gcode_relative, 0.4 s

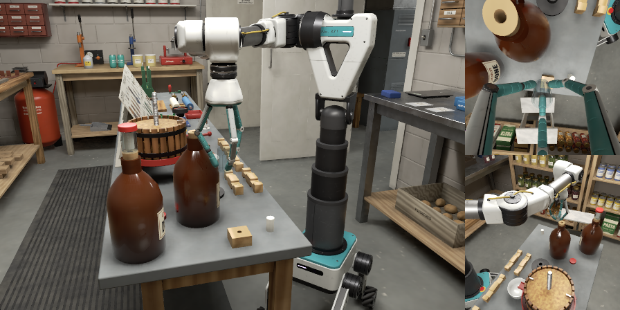R 686 -46 194, 1 1 -100, -42 91 0, 27, tips 0 -21 199, 17 10 199, -17 10 199. Camera 1372 422 508, -79 -51 -33, -54 84 0

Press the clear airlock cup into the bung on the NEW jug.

G91 G1 X-13.4 Y-53.3 Z73.6 A0.0 B0.0 C0.0 S11.6
